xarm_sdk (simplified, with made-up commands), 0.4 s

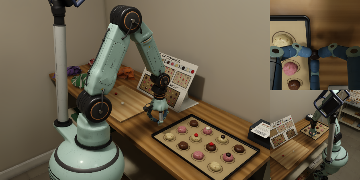R 322 -35 58, -1 1 -100, 51 86 1, 15, tips 0 -16 132, 13 8 132, -14 8 132. Base. Camera -448 -835 797, 55 71 -44, 78 -62 -2
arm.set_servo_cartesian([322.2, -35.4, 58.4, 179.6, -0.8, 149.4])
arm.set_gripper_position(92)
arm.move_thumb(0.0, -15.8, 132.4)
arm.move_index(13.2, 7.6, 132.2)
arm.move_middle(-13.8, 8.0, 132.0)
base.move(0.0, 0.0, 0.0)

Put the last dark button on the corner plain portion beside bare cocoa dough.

arm.set_servo_cartesian([324.1, -114.1, 38.0, 180.1, -0.6, 149.4])
arm.set_gripper_position(4)
arm.move_thumb(0.0, -12.5, 130.8)
arm.move_index(8.6, 4.9, 129.7)
arm.move_middle(-9.3, 5.3, 129.5)
base.move(0.0, -0.1, 0.0)
